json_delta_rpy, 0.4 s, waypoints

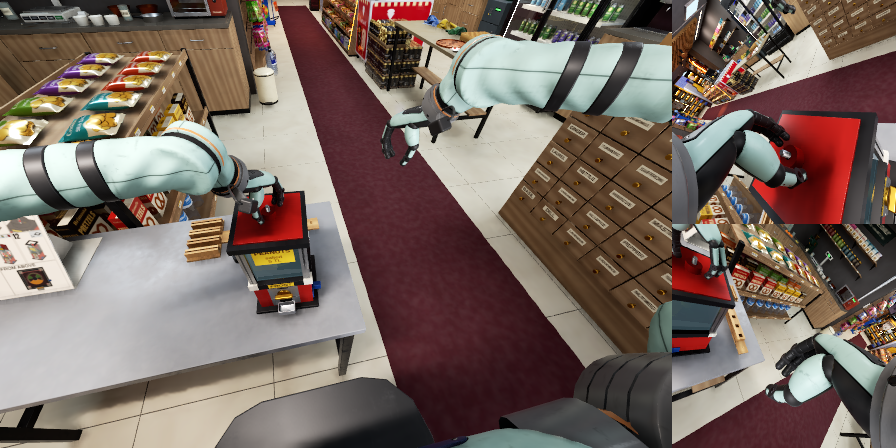R 508 -233 383, 0 0 -100, 87 49 0, 22, tips 13 22 104, 18 57 105, 4 57 105. L 478 38 311, 0 -1 -100, -80 60 0, 44, tips 13 -11 104, 18 -67 105, 3 -68 105. Base. Head -12 45. Camera 107 -18 672, 64 -15 -75, -21 -98 1

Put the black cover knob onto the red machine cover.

{"right": {"position": {"x": -0.1, "y": -0.2, "z": 0.1}, "thumb": {"thumb_x": 0.0, "thumb_y": 0.1, "thumb_z": 0.0}, "middle": {"middle_x": 0.1, "middle_y": 0.9, "middle_z": 0.0}}, "left": {"position": {"x": 26.3, "y": 33.9, "z": 37.2}, "rotation": {"roll": 0.1, "pitch": 0.0, "yaw": 1.5}, "thumb": {"thumb_x": 0.1, "thumb_y": 0.3, "thumb_z": 0.0}, "index": {"index_x": 0.0, "index_y": -0.1, "index_z": 0.0}, "middle": {"middle_x": 0.1, "middle_y": -0.7, "middle_z": -0.2}}, "base": {"forward": 0.0, "left": 0.1, "turn_left": 0.0}, "head": {"pan": 0.2, "tilt": 0.0}}
